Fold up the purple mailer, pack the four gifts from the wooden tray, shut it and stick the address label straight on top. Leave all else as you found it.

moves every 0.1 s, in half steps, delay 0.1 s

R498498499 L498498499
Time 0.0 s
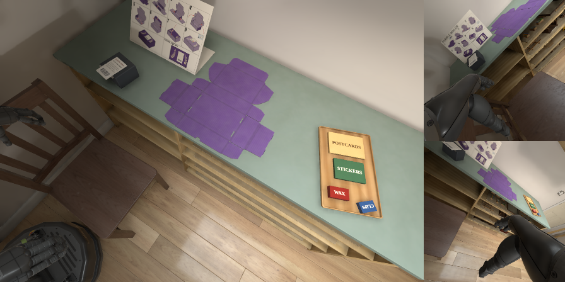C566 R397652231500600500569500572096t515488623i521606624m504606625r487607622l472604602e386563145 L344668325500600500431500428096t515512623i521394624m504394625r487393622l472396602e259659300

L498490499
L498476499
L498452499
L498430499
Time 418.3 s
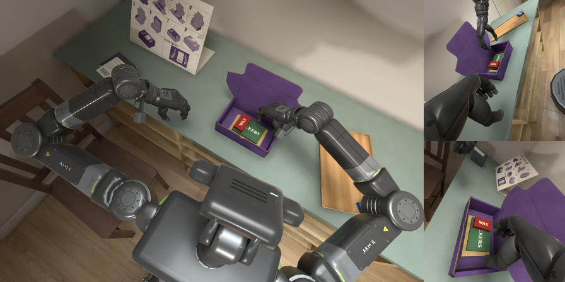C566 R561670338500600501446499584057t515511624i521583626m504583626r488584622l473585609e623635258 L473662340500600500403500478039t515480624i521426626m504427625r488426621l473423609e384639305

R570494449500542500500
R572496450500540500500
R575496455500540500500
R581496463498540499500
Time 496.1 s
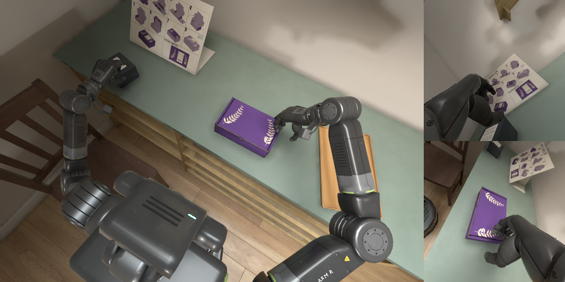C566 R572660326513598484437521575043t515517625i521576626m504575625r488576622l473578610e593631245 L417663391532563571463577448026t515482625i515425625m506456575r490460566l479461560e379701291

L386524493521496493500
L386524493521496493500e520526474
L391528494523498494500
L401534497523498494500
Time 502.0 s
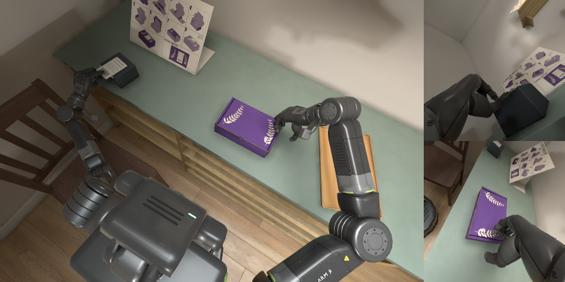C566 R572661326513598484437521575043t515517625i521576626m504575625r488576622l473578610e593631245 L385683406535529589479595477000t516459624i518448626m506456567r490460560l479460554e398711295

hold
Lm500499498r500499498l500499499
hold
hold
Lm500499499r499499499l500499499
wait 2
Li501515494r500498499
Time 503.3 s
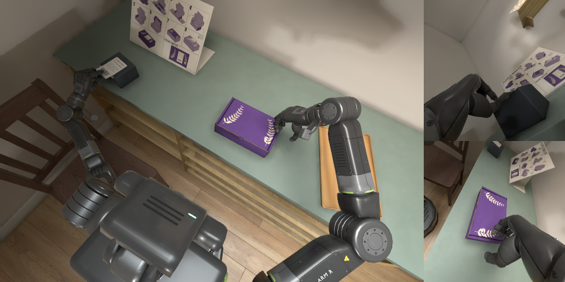C566 R572661326513598484437521575043t515517625i521576626m504575625r488576622l473578610e593631245 L386682406536529589479595477000t515459624i516448625m506454563r490457556l478458551e398711295

L503478497
L503476497
L502476499
L502474501
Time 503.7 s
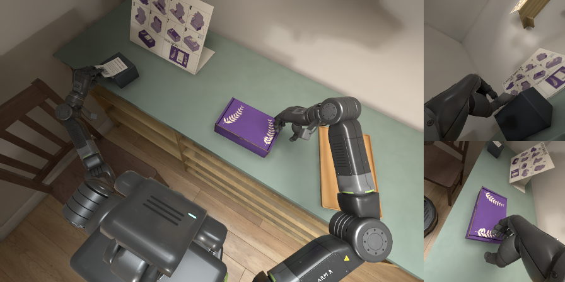C566 R572661326513598484437521575043t515517625i521576626m504575625r488576622l473578610e593631245 L386678406536529589479595477000t516459624i519449625m506454563r490457556l478458551e397710295

L502472501
L502468499
L504464499
L504458501
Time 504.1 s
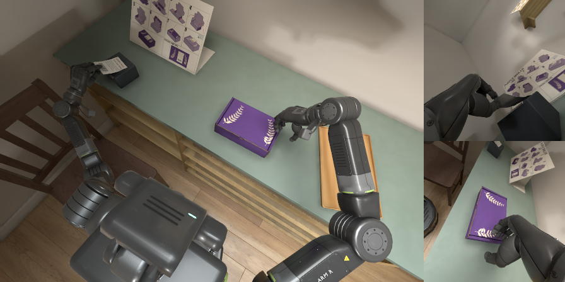C566 R572661326513598484437521575043t515517625i521576626m504575625r488576622l473578610e593631245 L386674406536529589479595477000t516459624i519449625m506454563r490457556l478458551e396709296

L504454501
L502454501e476484506
L502460499e479484502
L502468499500500500500e484488504
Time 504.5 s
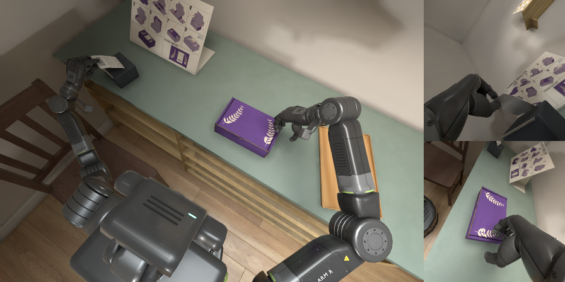C566 R572661326513598484437521575043t515517625i521576626m504575625r488576622l473578610e593631245 L387666407536529589479595477000t516459624i519449625m506454563r490457556l478458551e392707298

L502480499e495494505
hold
hold
hold
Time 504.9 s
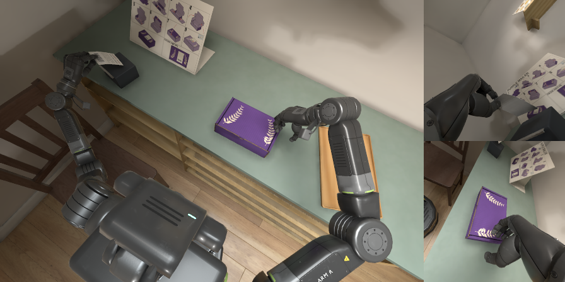C566 R572661326513598484437521575043t515517625i521576626m504575625r488576622l473578610e593631245 L387662407536529589479595477000t516459624i519449625m506454563r490457556l478458551e390705298

L504484495t503488496i500514494
L508472494500502500500
L524458490496504501500
L542454485491506502500
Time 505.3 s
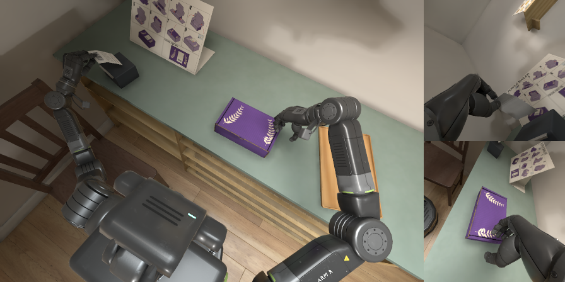C566 R572661326513598484437521575043t515517625i521576626m504575625r488576622l473578610e593631245 L388659407536529589479595477000t516459624i517449625m506454563r490457556l478458551e389704298

L562456478489508501500
L578462472487510501500
L587466471487512503500
L589466471487512503500
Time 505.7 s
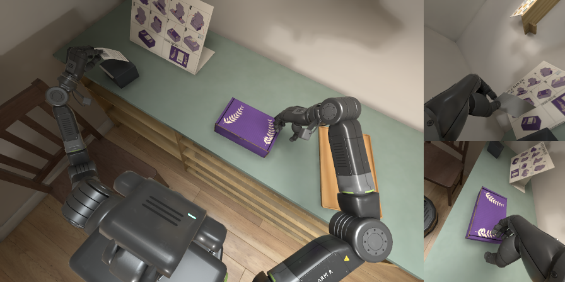C566 R572661326513598484437521575043t515517625i521576626m504575625r488576622l473578610e593631245 L400652403541536584477593471000t516459624i517449625m506454563r490457556l478458551e384702296

L589466471487512503500
L587466471485512502500
L589466471485512502500
L589468471485512502500
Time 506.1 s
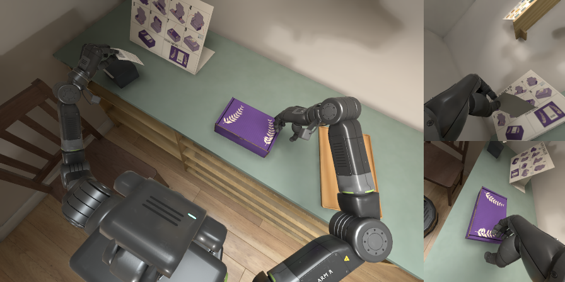C566 R572661326513598484437521575043t515517625i521576626m504575625r488576622l473578610e593631245 L418646398546545577472589464000t516459624i517449625m506454563r490457556l478458551e378697297

L591472472487510503500
L590480475489508503500
L593488478489504503500e518488538
L597498481491500504500
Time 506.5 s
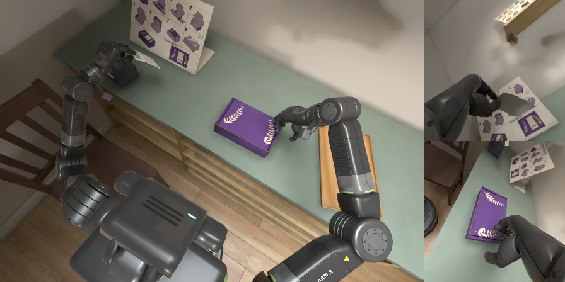C566 R572661326513598484437521575043t515517625i521576626m504575625r488576622l473578610e593631245 L436641393550553569468585458000t516459624i517449625m506454563r490457556l478458551e377691303

L599504482491496504500
L598506484492496506500
L598504484492496506500
L596506483492496506500
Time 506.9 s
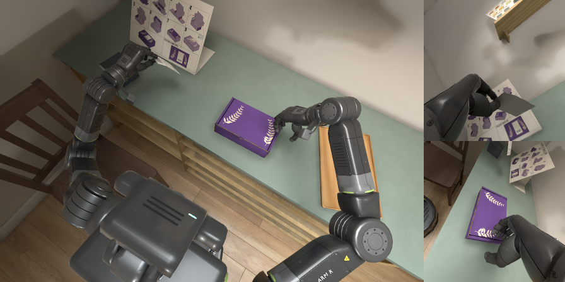C566 R572661326513598484437521575043t515517625i521576626m504575625r488576622l473578610e593631245 L456642390547559565466581452000t516459624i517449625m506454563r490457556l478458551e384691312

L597506481493496504500e581506546
L599506482492496506500e589506544
L598506484492496506500e594504541
L596506483492496506500
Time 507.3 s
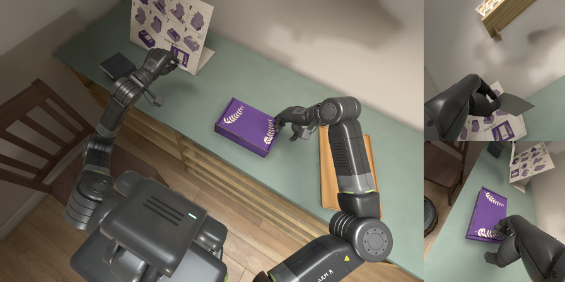C566 R572661326513598484437521575043t515517625i521576626m504575625r488576622l473578610e593631245 L475644387543565563464576446000t516459624i517449625m506454563r490457556l478458551e400691321

L596508477496496505500
L592510470501494502500
L587514458508490500500
R499498498 L582516446513486499500
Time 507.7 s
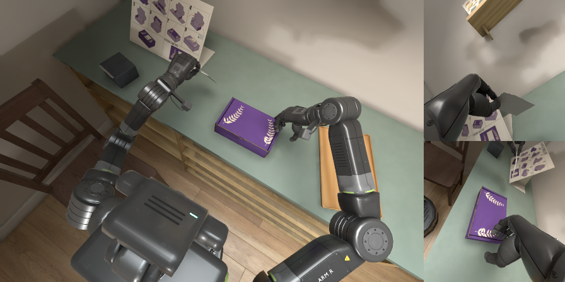C566 R572661326513598484437521575043t515517625i521576626m504575625r488576622l473578610e593631245 L494647383538568563464573443000t516459624i517449625m506454563r490457556l478458551e418692326

L580518437519484499500
L576518436521482498500
L574520436521482498500e575534457
L575518434522480496500e570524459
